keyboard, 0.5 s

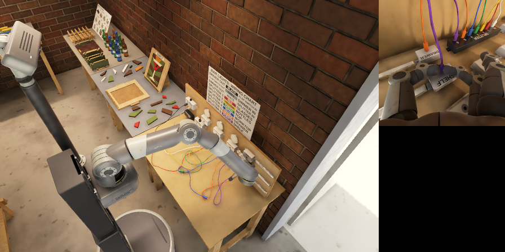R 326 1290 826, 10 75 65, -48 -54 69, 6, tips 0 -17 157, 30 97 175, 0 13 159, -30 97 175. Base. Camera 2280, 0 74 67, 100 0 0

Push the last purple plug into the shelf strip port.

> a13 r7 s12 z8 thumb 0 -20 9 index 0 3 -1 middle 0 28 16 ring 0 3 -1
